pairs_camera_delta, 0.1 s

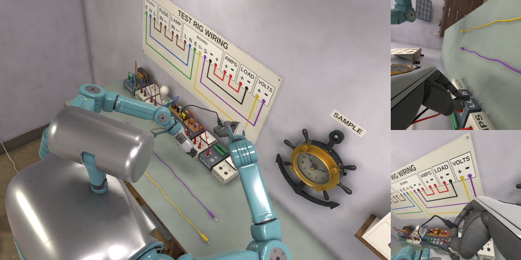R 83 -13 1070, -66 -19 73, 74 -31 59, 1, tips 18 35 106, 19 56 108, 7 44 64. L -11 98 1341, 38 42 82, -55 -61 57, 0, tips 15 -36 124, 16 -57 125, 6 -44 64. Base. Camera 1136, 13 -67 -73

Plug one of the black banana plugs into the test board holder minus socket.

R: position x=+2 y=+37 z=+20 rotation rx=+0.0 ry=+1.0 rz=+0.4 grip=-1 thumb thumb_x=+0 thumb_y=+3 thumb_z=-2 index index_x=+1 index_y=-4 index_z=-2 middle middle_x=+0 middle_y=+0 middle_z=+0 | L: position x=-22 y=-34 z=+13 rotation rx=+1.2 ry=-2.1 rz=-1.3 grip=+1 thumb thumb_x=+1 thumb_y=-13 thumb_z=-5 index index_x=+2 index_y=+13 index_z=-5 middle middle_x=+0 middle_y=+0 middle_z=+0
